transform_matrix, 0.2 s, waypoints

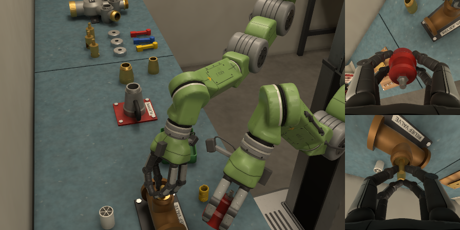R 625 206 147, 35 20 -92, -50 87 0, 10, tips 19 -14 146, 18 11 147, -18 7 146, -18 -5 147. L 550 375 223, 49 18 -85, -56 -69 -47, 39, tips 19 27 146, 18 -27 146, -18 -27 146, -18 27 146. Base. Camera 807 832 869, -26 -75 -61, -95 32 1
right matrix: -0.796 -0.497 0.346 0.625 -0.455 0.868 0.200 0.206 -0.400 0.001 -0.917 0.147; gripper: 0.010; thumb: 0.019 -0.014 0.146; index: 0.018 0.011 0.147; middle: -0.018 0.007 0.146; ring: -0.018 -0.005 0.147
left matrix: 0.669 -0.556 0.492 0.550 -0.705 -0.685 0.183 0.375 0.235 -0.470 -0.851 0.223; gripper: 0.039; thumb: 0.019 0.027 0.146; index: 0.018 -0.027 0.146; middle: -0.018 -0.027 0.146; ring: -0.018 0.027 0.146
base: 0.000 0.000 0.000

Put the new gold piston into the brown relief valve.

right matrix: -0.796 -0.497 0.346 0.625 -0.456 0.868 0.200 0.205 -0.399 0.001 -0.917 0.146; gripper: 0.012; thumb: 0.019 -0.016 0.146; index: 0.018 0.012 0.147; middle: -0.018 0.008 0.145; ring: -0.018 -0.007 0.146
left matrix: 0.669 -0.557 0.492 0.550 -0.705 -0.686 0.183 0.375 0.235 -0.469 -0.851 0.223; gripper: 0.023; thumb: 0.017 0.002 0.136; index: 0.027 0.009 0.130; middle: -0.008 0.008 0.131; ring: -0.009 -0.010 0.129
